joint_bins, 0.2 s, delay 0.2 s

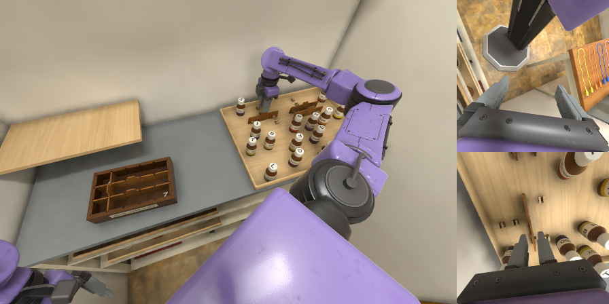R joints 97 87 74 81 -58 -99 -40, 440 -595 95, -1 1 -100, -90 43 1, 22. L joints 167 0 10 139 22 -68 66, 239 199 165, -50 1 -86, -54 77 32, 94. Torso joints 737. Base. Head -44 55. Camera 102 -51 642, 41 -40 -82, -69 -72 0

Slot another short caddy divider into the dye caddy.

128 128 128 128 128 129 127 60 128 128 128 128 128 128 128 255 128 128 128 128 128 128
